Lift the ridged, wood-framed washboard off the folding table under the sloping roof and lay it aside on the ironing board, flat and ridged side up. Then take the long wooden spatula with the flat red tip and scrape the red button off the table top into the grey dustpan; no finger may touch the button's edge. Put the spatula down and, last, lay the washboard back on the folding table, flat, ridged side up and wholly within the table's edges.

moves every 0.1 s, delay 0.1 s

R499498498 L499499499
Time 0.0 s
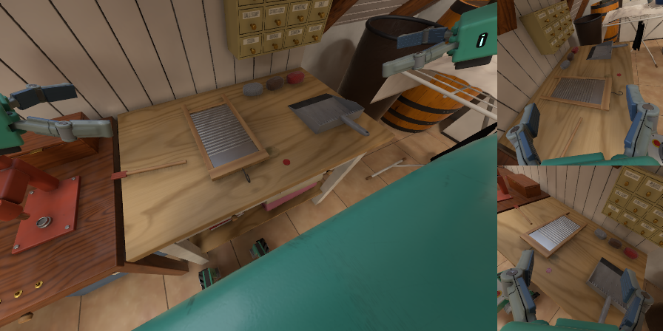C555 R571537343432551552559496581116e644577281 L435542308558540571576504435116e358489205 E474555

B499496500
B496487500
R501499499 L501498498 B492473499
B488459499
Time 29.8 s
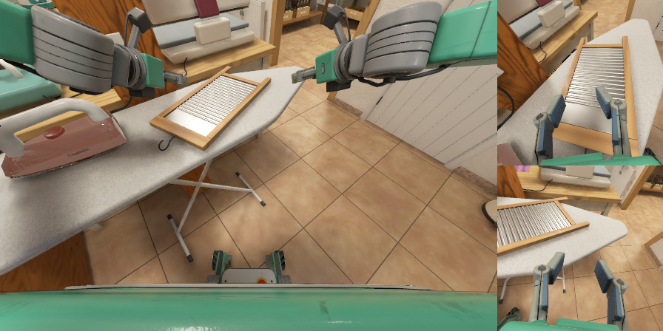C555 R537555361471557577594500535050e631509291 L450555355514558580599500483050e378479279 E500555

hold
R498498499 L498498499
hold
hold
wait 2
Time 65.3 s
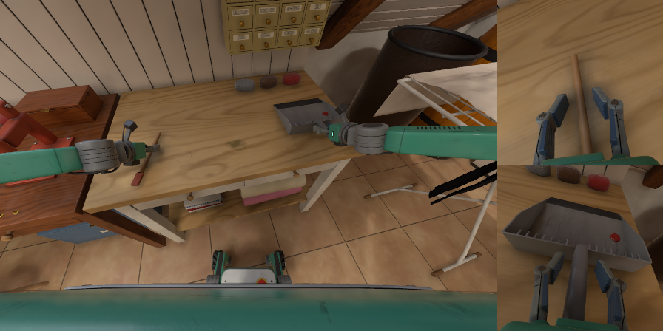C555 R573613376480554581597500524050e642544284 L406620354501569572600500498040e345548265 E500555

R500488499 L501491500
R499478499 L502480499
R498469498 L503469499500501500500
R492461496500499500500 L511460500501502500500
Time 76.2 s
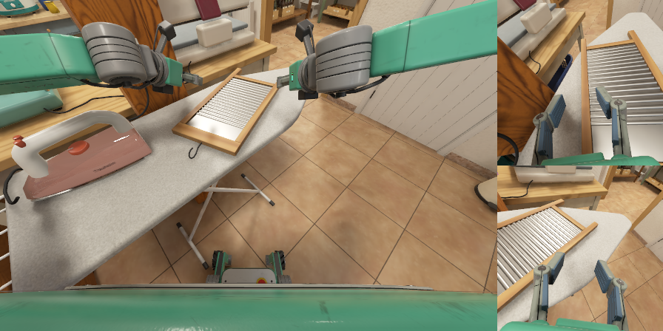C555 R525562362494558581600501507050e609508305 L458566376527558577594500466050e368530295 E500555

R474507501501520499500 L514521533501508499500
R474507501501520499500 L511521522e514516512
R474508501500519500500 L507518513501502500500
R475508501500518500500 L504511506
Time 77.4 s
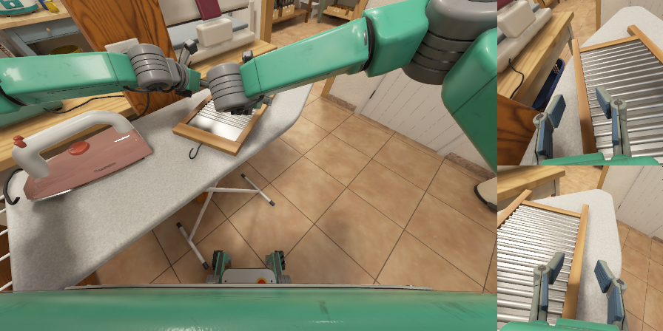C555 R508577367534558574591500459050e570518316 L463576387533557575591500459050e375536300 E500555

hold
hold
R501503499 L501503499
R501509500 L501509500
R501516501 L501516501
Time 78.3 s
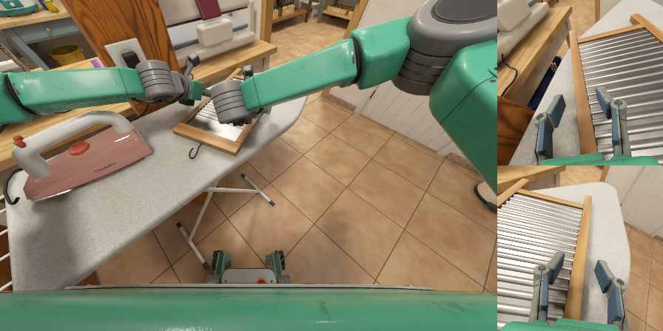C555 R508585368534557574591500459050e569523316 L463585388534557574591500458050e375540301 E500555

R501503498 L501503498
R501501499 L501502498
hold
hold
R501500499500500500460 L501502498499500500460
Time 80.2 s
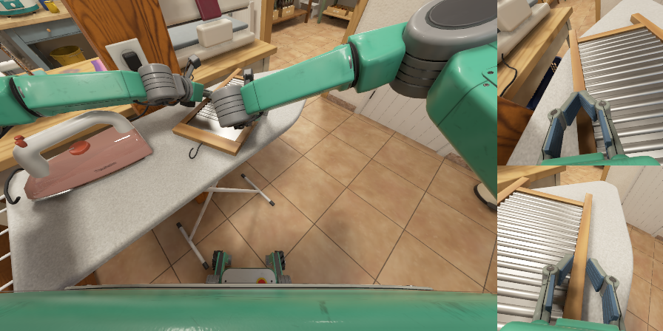C555 R508586368533557575591501459023e568524317 L463586389534557575591500459000e376541301 E500555

L501486498499500500540
L500488498499500500540
L500492499500500500540
L501496499500500500540
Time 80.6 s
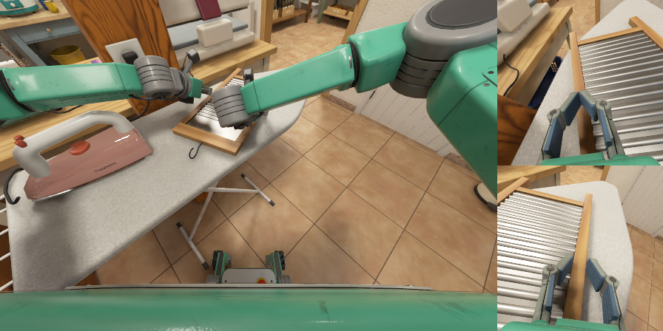C555 R508586368533557575591501459023e568524317 L463582388534558574591500459009e375538301 E500555

L501498499500500500516
hold
hold
hold
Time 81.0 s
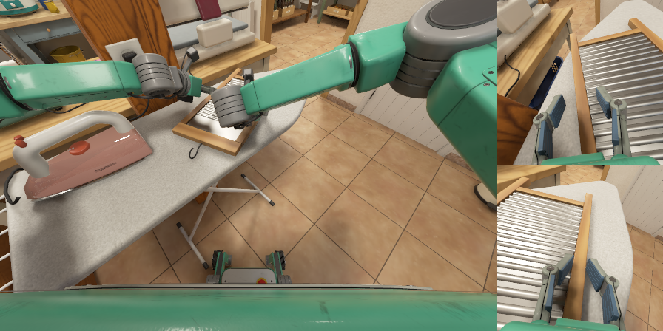C555 R508586368533557575591501459023e568524317 L463581388534558574591500459050e375538301 E500555

hold
Re499502500 Le502495502
Re499502500 L502498500e504481503
Le507470504
Le509466504
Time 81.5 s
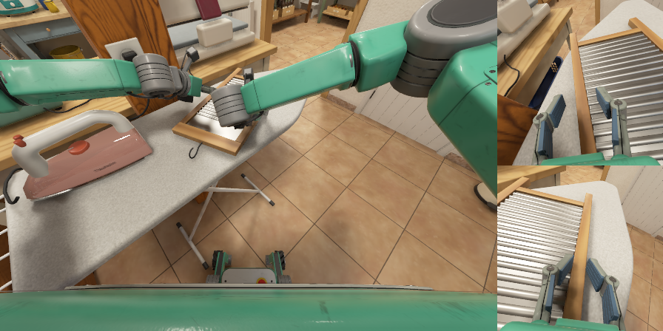C555 R508586368533557575591501459023e569524317 L463581388534558574591500459050e376535301 E500555

L500499499e511464503
Le513465503
Le515465502
Le517467502
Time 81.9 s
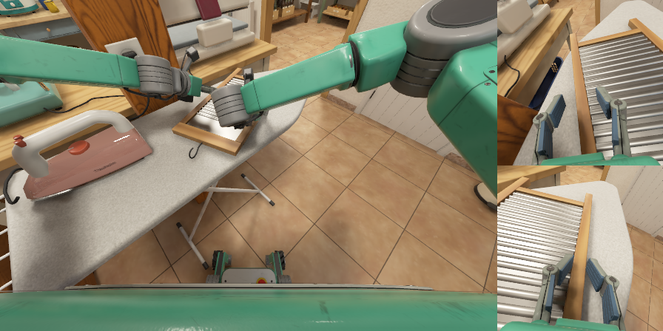C555 R508586368533557575591501459023e568524317 L463581388534558574591500459050e379520302 E500555

Le519470502
Le519473502
hold
hold
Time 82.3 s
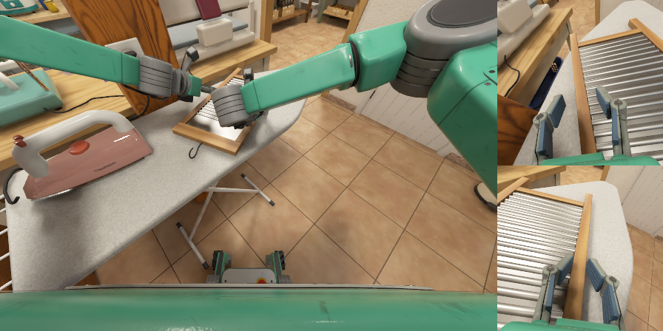C555 R508586368533557575591501459023e568524317 L463581388534558574591500459050e386508303 E500555

hold
hold
L501502499
L501505499
L501509499
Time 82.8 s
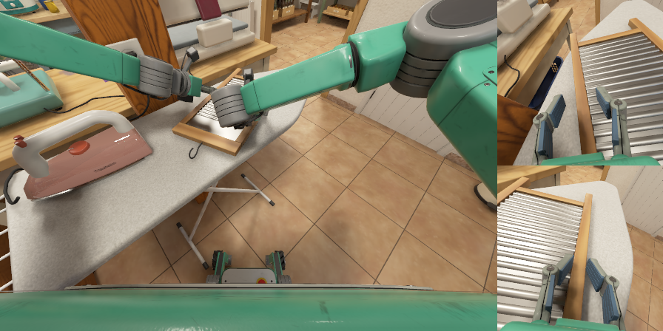C555 R508586368533557575591501459023e568524317 L463582388534558574591500459050e387507303 E500555

L501510499501500500500
L501509499
L501507499
hold
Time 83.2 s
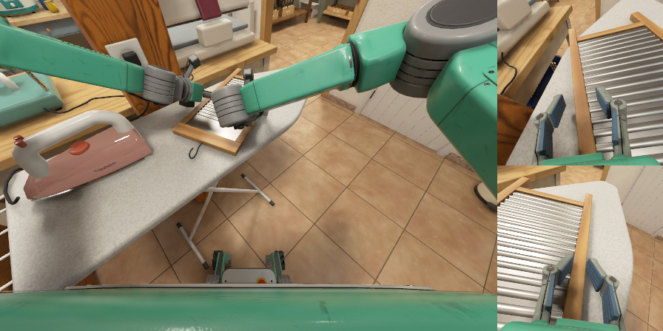C555 R508586368533557575591501459023e568524317 L463586388534557575591500459050e386512304 E500555

hold
hold
L501500499500500501460
L501500499500500501460
L501500499500500500460
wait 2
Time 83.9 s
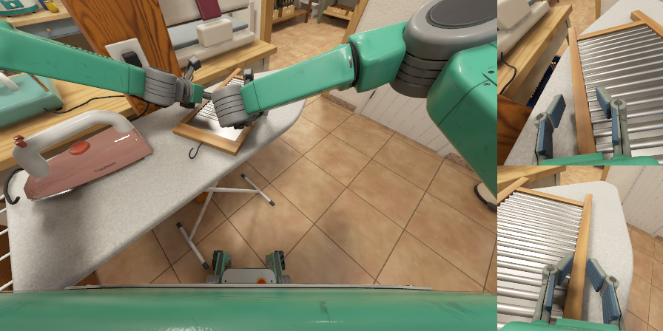C555 R508586368533557575591501459023e568524317 L463587388534557575591500459050e386512304 E500555

L500500500500500501460
hold
hold
hold
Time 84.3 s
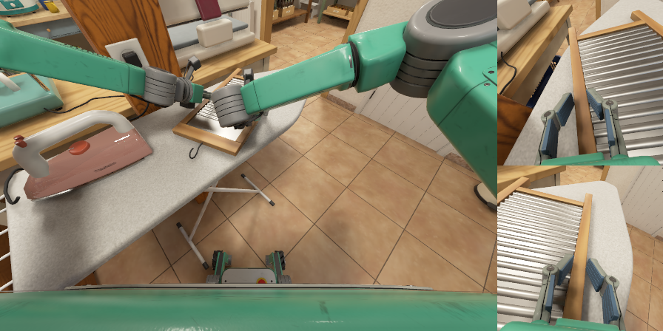C555 R508586368534557575591500459023e568524317 L463586388534557575591500459023e386512304 E500555

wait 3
R501497499 L501497499
R501493499 L501492499
R501485498500500500500 L501484498
R501476496501499500500 L501476495
R501471493501497500500 L500471489501497500500e502477492
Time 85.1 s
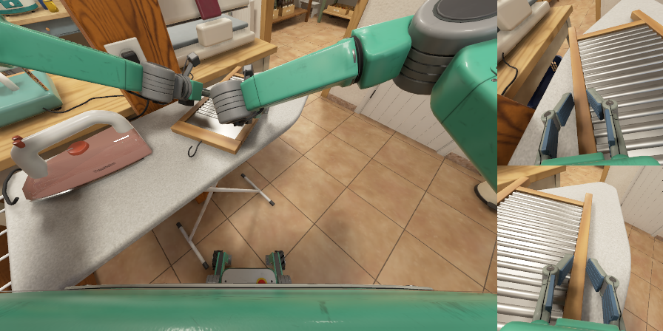C555 R508583367533557575591501459023e569523316 L463583387533558575591500459023e386509303 E500555

R501469490501495500500 L499469482501495500500e500476490
R502471486500492500500 L498471473500492501500e497479489
R502475484500489500500 L498475466500490500500e497483490
R502482483500487500500 L497482462500487500500e498487492
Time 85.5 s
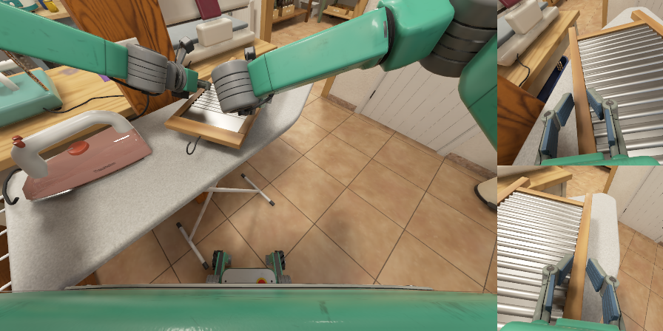C555 R509572363527557577594500467023e573515315 L462572379526558577595500467023e385500298 E500555

R501487483501486500500 L497487460500487500500e501489494
R500490484501486500500 L497489459500486500500
R499490484500486500500 L497490460500486500500
R499490486500487500500 L498490464500488500500
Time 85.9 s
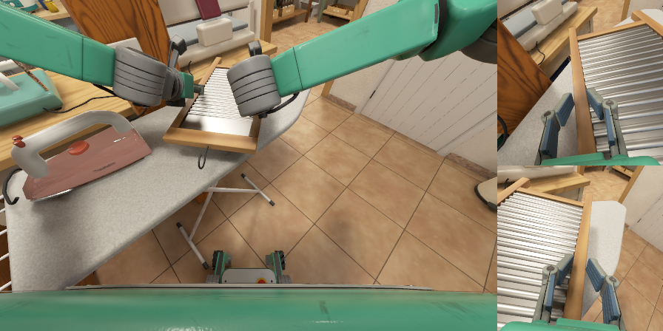C555 R509567357511557582599500486023e582510313 L459568363511557581599500487023e384494295 E500555

R499492488500489500500 L499492470500490501500
R500495492501493500500 L500494480500493501500
R500496496500496500500 L501496489
R500497498 L501498496500499500500
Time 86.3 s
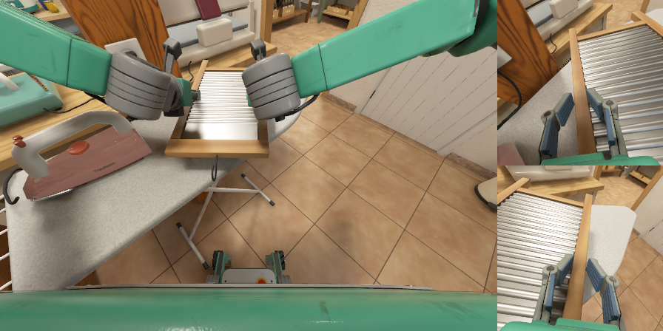C555 R508565353500557582600500500023e588508312 L458565353500557582600501500023e387490295 E500555

L501498498
hold
hold
hold
B496499496
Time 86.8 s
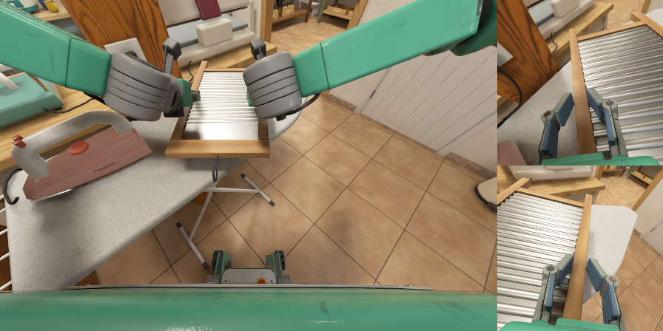C555 R508565353500557582600500500023e588508312 L458565353499557582600501500023e388490295 E500555

B490498489
B482496480
R502497496501500501500 B474495472
R503497497 B466494463
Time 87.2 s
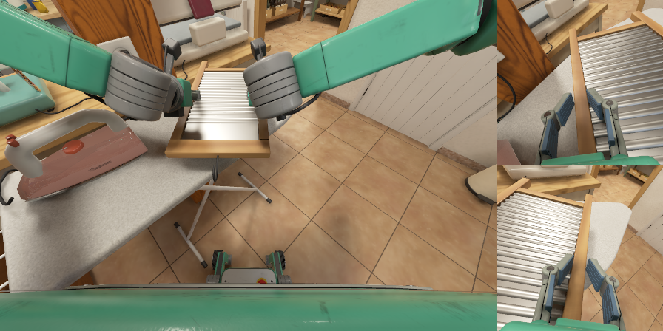C555 R508565353500557582600500500023e588507313 L459566353500557582600500500023e388490295 E500555

B459493456
B453492448
B447491442
B441491436
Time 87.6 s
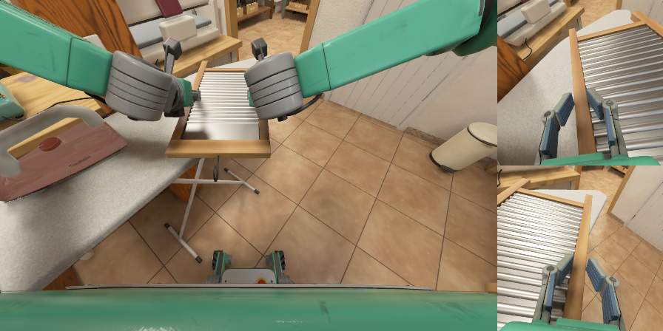C555 R508565353500557582600500500023e587508316 L459565353499557582600501500023e386490295 E500555

B436491431
B432491427
B429490423
B427489420
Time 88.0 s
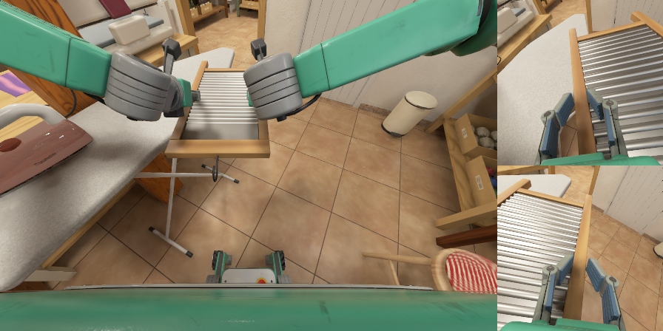C555 R508565353499557582600500500023e585508317 L458565353499557582600501500023e385490295 E500555

B426489419
B425490419
B425490418
B425490419
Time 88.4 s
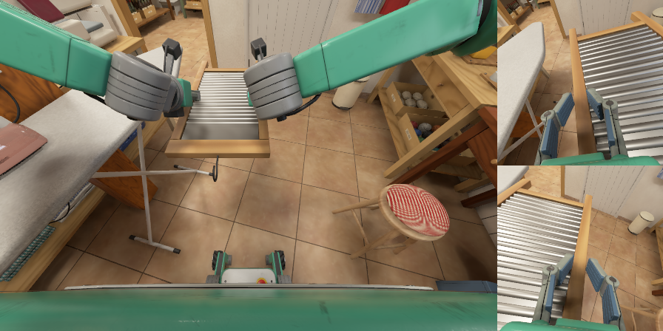C555 R508565353499557582600501501023e584508318 L458565353499557582600501500023e384490295 E500555

B428490421
B430490425
B435491429
B438491433
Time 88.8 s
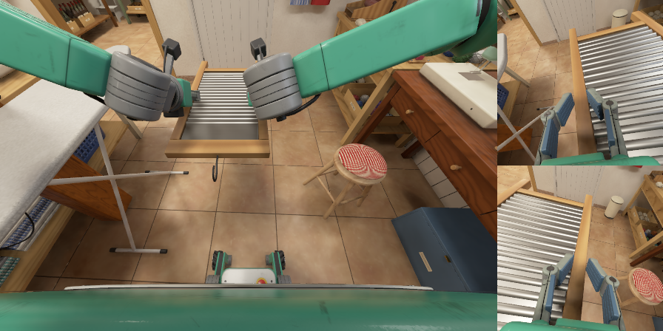C555 R508565353499557582600501501023e584508317 L458565353499557582600501500023e384490295 E500555

B444492438
B449492444
B456492452
B462493459
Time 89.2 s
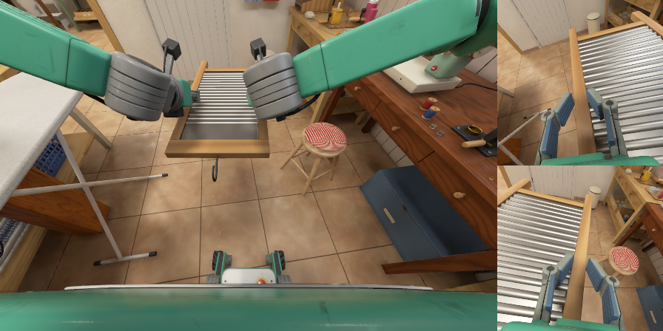C555 R508565353499557582600501500023e585508316 L458565353499557582600501500023e385490295 E500555

B470495467
B478496475
B486497484
B493498492
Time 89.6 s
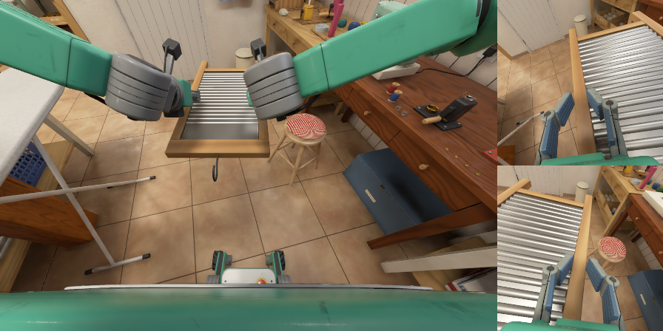C555 R508565353499557582600501500023e587508313 L458565353499557582600501500023e386490296 E500555

B497498494
B498493489
B497487480
B494480470
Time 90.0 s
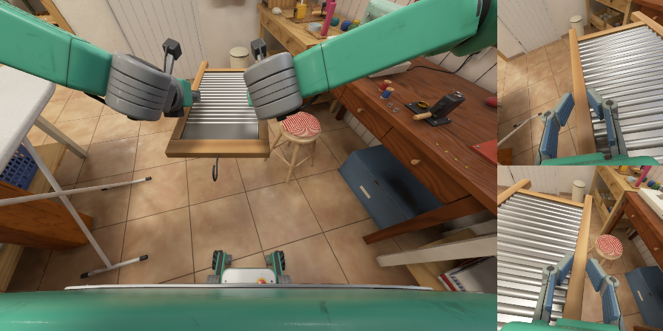C555 R508565353500557582600500500023e589508312 L459566353500557582600500500023e388490294 E500555

B492474460
B490468451
B488463443
B485459435
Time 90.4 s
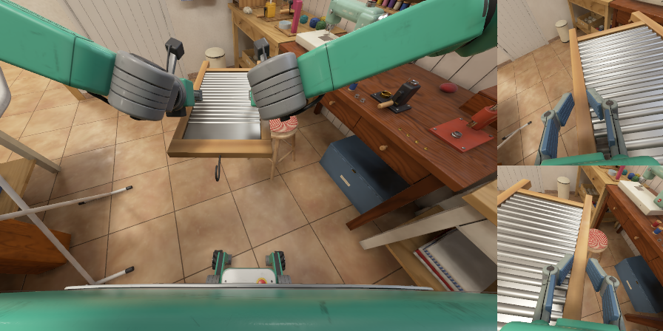C555 R510565353500557582600500500023e588508313 L460566353500557582600501500023e387490293 E500555

B484456429
B483454424
B481451420
B480449416
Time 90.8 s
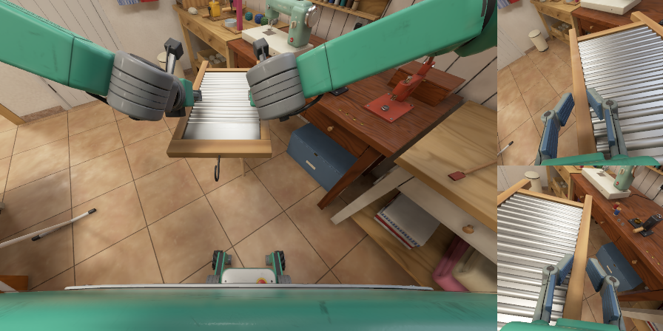C555 R509565353499557582600501500023e585508314 L459565353499557582600501500023e385490292 E500555

B480447414
B480446414
B480446415
B481448416
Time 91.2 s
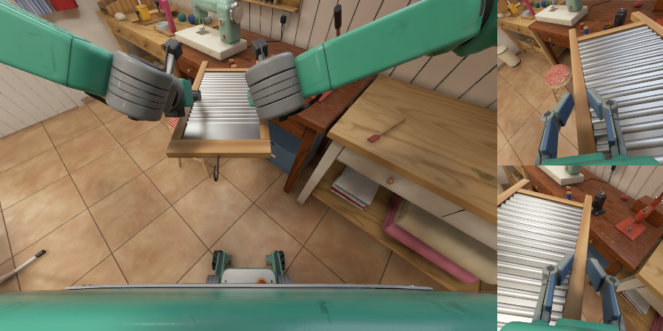C555 R508565353499557582600500500023e584508314 L459566353499557582600501500023e383490292 E500555

B482450419
B482453423
B483456429
B485460435
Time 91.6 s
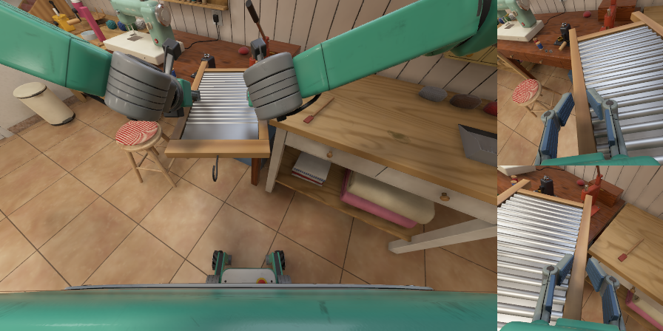C555 R508565353499557582600501500023e583508314 L458565353499557582600501500023e383490292 E500555

B488464442
B490469450
B491474459
B493480468
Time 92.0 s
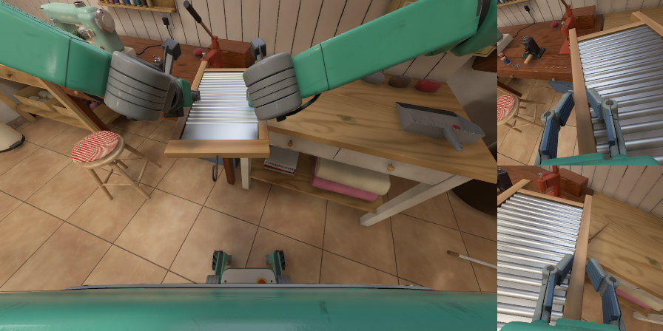C555 R507565353499557582600501500023e584508313 L458565353499557582600501500023e384490293 E500555

B496486478
B498492487
B502496495
B509496495
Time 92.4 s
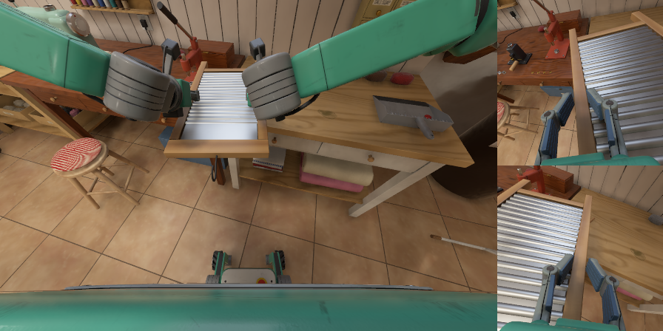C555 R507565353499557582600501500023e586508312 L458565353499557582600501500023e385490294 E500555

B519492491
B530486485
B540480480
B548476476
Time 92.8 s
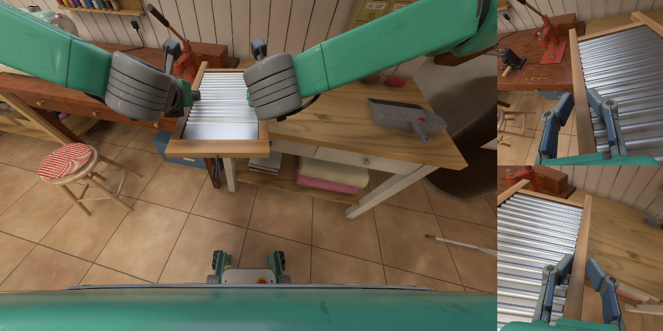C555 R508565353500557582600500500023e589508311 L459566353500557582600500500023e388490293 E500555

B554473472
B558471470
B562469468
B563469467
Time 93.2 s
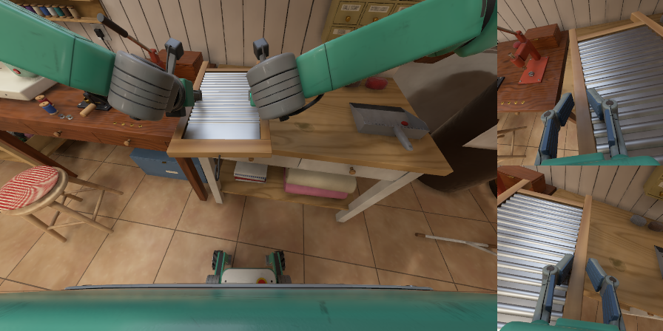C555 R509565353499557582600501500023e588508309 L459565353499557582600501500023e387490291 E500555

B563469467
B560471468
B556472470
B549476474
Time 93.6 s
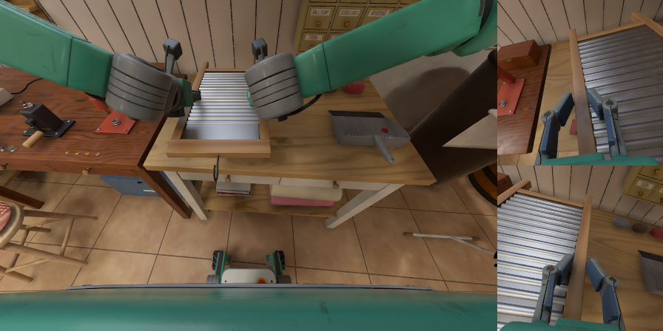C555 R508565353499557582600501500023e587508309 L459566353499557582600501500023e386490290 E500555

B542479478
B533484482
B524488487
B513494493
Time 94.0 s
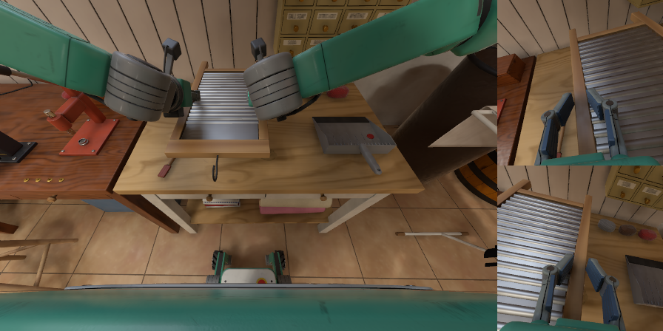C555 R508565353499557582600501500023e587507310 L458566353499558582600501500023e386490292 E500555

hold
hold
hold
hold
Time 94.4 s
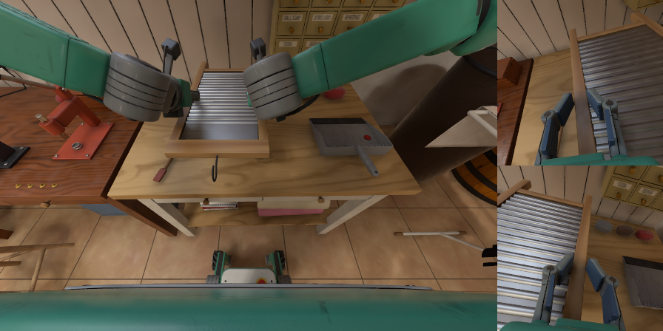C555 R508565353499557582600501500023e588508312 L458565353499557582600501500023e387490295 E500555

hold
hold
hold
hold
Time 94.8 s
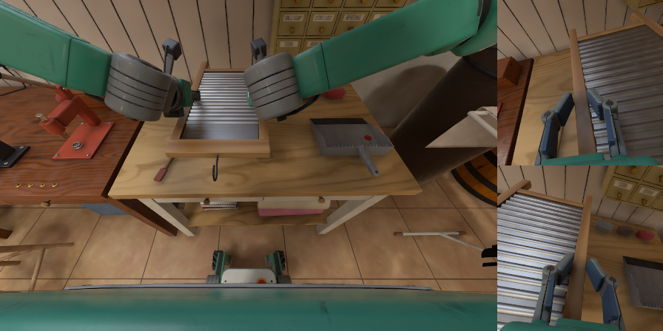C555 R508565353499557582600500500023e589508312 L458565353499557582600501500023e388490295 E500555

hold
R501503504 L500503504
R500509511 L500509511
R499519521 L499519521
